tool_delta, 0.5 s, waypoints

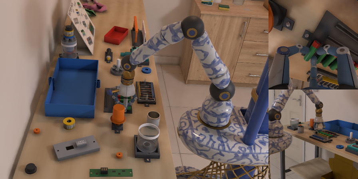R 42 978 1287, -1 100 -1, -4 1 100, 21, tips 0 -20 133, 15 10 131, -15 10 131. Base. Camera 994, 5 56 83, 100 -9 0

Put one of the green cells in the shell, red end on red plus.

R468559443497508500485t500504498i499497499m502497498 B500500500
